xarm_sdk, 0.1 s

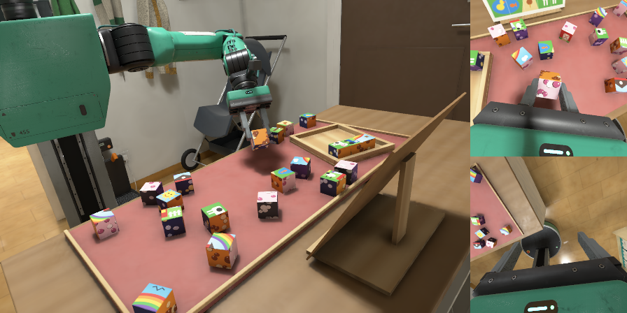R 513 -199 331, 0 0 -100, 0 -100 0, 110. L 414 449 103, 64 -17 -75, -26 -96 -1, 39. Base. Camera 1077 73 385, -83 38 -41, 46 88 -11
right.set_servo_cartesian([513.3, -198.7, 330.9, 179.9, 0.1, 0.0])
right.set_gripper_position(850)
left.set_servo_cartesian([413.6, 449.1, 103.3, -179.4, -41.1, -15.8])
left.set_gripper_position(303)
base.move(0.0, 0.0, 0.0)

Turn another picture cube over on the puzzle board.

right.set_servo_cartesian([514.5, -199.0, 330.3, 179.9, 0.1, 0.0])
left.set_servo_cartesian([414.5, 447.8, 87.4, -179.5, -46.6, -15.6])
left.set_gripper_position(271)
